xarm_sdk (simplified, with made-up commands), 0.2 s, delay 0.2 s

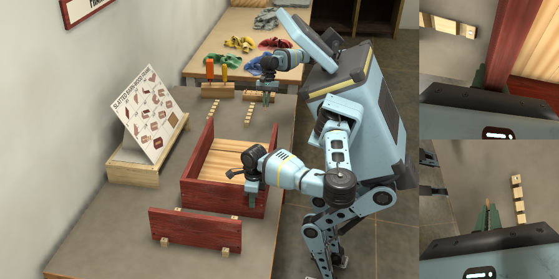R 439 -195 104, -5 34 -94, 99 17 1, 6. L 284 491 72, 0 0 -100, 17 -99 0, 19. Base. Camera -59 1610 1117, 35 -76 -55, -92 -39 -3
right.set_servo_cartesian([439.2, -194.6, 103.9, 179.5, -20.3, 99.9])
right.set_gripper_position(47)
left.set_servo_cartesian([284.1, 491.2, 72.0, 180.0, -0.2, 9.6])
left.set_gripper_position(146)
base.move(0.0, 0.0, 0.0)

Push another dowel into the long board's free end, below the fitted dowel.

right.set_servo_cartesian([389.0, -116.1, 106.2, 179.8, -38.3, 99.7])
right.set_gripper_position(1)
left.set_servo_cartesian([283.9, 491.9, 72.0, 180.0, -0.2, 9.6])
left.set_gripper_position(3)
base.move(0.0, -0.1, 0.0)
